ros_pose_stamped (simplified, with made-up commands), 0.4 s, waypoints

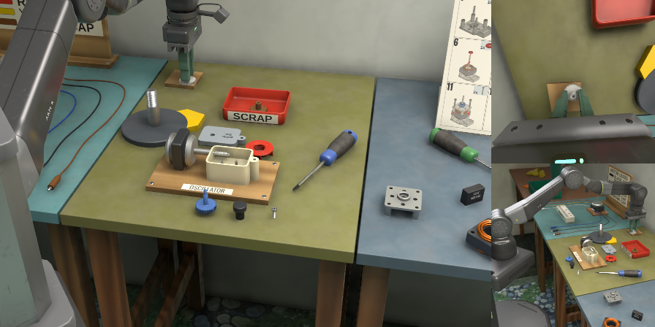R 550 -553 32, 0 0 -100, -75 66 0, 20. Base. Camera -702 -4 700, 73 -40 -56, -49 -87 -1
pose: {position: {x: 0.5500, y: -0.5531, z: 0.0323}, orientation: {x: -0.411, y: 0.911, z: 0.001, w: 0.000}}
gripper: {position: 0.0198}
base: {forward: 0.0000, left: 0.0000, turn_left: 0.000}

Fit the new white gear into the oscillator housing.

pose: {position: {x: 0.5495, y: -0.5534, z: 0.0323}, orientation: {x: -0.411, y: 0.911, z: 0.002, w: 0.000}}
gripper: {position: 0.0088}
base: {forward: 0.0000, left: -0.0003, turn_left: 0.000}
